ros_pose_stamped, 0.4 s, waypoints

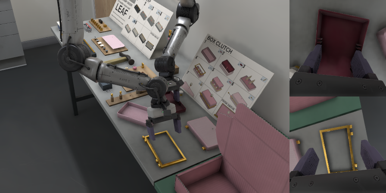R 459 -81 112, 46 -4 -89, -10 -99 0, 94. L 199 104 25, 39 -3 -92, -9 -100 0, 66. Base. Camera 1148 -533 871, -72 38 -59, 47 89 1
right_pose: {position: {x: 0.4594, y: -0.0806, z: 0.1116}, orientation: {x: 0.971, y: -0.051, z: 0.235, w: 0.010}}
right_gripper: {position: 0.0940}
left_pose: {position: {x: 0.1990, y: 0.1044, z: 0.0255}, orientation: {x: 0.979, y: -0.045, z: 0.200, w: 0.007}}
left_gripper: {position: 0.0665}
base: {forward: 0.0000, left: 0.0000, turn_left: 0.000}

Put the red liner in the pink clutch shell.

right_pose: {position: {x: 0.4592, y: -0.0806, z: 0.1117}, orientation: {x: 0.971, y: -0.051, z: 0.235, w: 0.010}}
left_pose: {position: {x: 0.1983, y: 0.1011, z: 0.0565}, orientation: {x: 0.979, y: -0.038, z: 0.199, w: 0.007}}
left_gripper: {position: 0.0690}
